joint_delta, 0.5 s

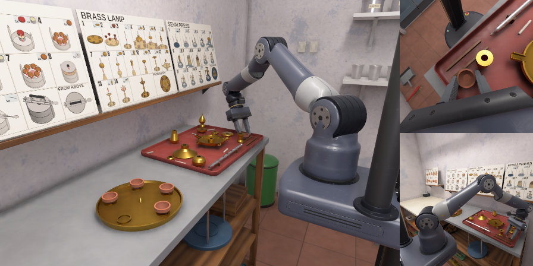R joints 36 68 49 -4 92 -8, 456 -313 27, -44 23 -87, 46 89 1, 41. Torso joints 479. Base. Camera 1 829 427, 49 -81 -31, -85 -52 0

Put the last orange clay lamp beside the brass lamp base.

R497393563497546501496
